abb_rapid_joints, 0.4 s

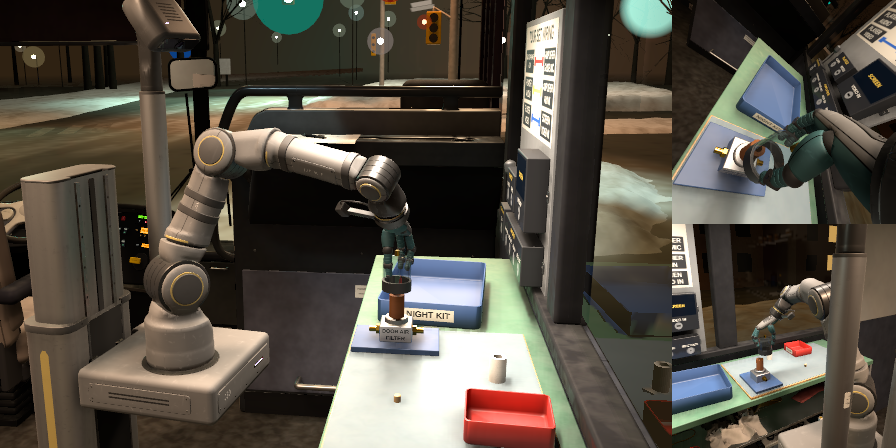R joints -49 17 -57 92 52 77 -92, 466 118 1037, 0 0 -100, 26 96 0, 47, tips 13 7 105, 18 67 106, 4 67 105. Torso joints 488. Base. Camera 714 -1182 1424, -27 94 -22, 96 27 0
MoveAbsJ [-49.4,16.9,-56.8,92.3,52.2,77.5,-91.9], vmax, fine, tool0;
g_MoveTo 47.1;
Set_thumb [12.6,7.3,104.6];
Set_index [17.8,66.9,105.5];
Set_middle [3.5,67.1,105.4];
Set_torso [487.6];
Set_base [0.0,0.0,0.0];

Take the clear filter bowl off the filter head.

MoveAbsJ [-61.0,1.5,-62.5,104.2,35.3,53.4,-63.3], vmax, fine, tool0;
g_MoveTo 32.2;
Set_thumb [14.4,27.5,102.5];
Set_index [16.7,53.9,103.5];
Set_middle [4.0,59.5,104.3];
Set_base [0.0,0.1,0.0];
